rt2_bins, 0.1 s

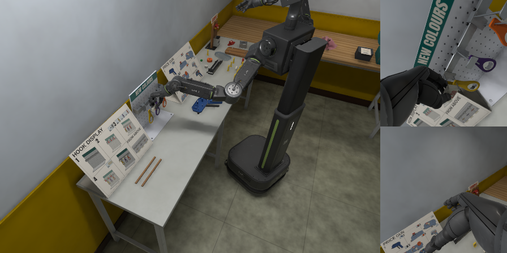R 432 -7 554, 28 79 -54, 93 -37 -7, 81, tips 13 -10 103, 18 89 104, 3 90 105, -11 90 102, -24 88 86. L 293 789 242, -8 42 -90, -90 -41 -11, 5, tips 13 -32 103, 21 -49 105, 6 -49 105, -9 -36 47, -19 -35 42. Base. Camera -675 1319 1154, 55 -45 -70, -63 -77 0

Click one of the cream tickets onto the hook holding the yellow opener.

0 128 128 128 128 128 128 0 128 128 128 128 128 128 128 128 128 128 128 128 128 128 128 128 128 127 128 128 128 255 128 128 128 128 128 128 128 128 128 128 128 128 128 128 128 128 128 128
